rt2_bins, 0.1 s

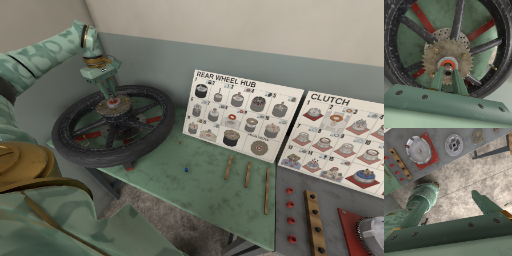R 313 -476 341, 1 1 -100, 1 -100 -1, 110. L 390 634 201, -1 0 -100, -99 -16 1, 22. Base. Head 35 45. Camera 151 47 530, 58 40 -71, 57 -82 0

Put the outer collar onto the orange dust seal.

0 128 128 128 128 128 128 0 128 128 126 128 128 128 226 128 128 128 128 128
